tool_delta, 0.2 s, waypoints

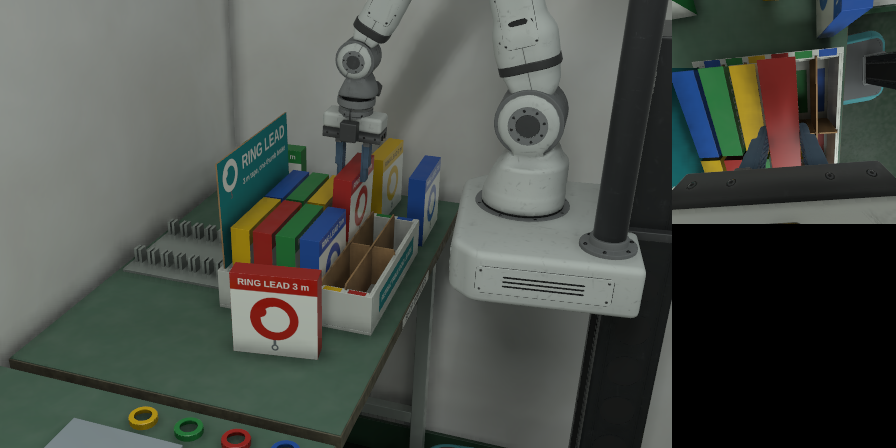R 34 576 1444, -4 100 3, 94 4 -33, 35. Base. Camera 772, 0 43 90, 100 -1 0

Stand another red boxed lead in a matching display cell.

R499500533500500500496 B500500500
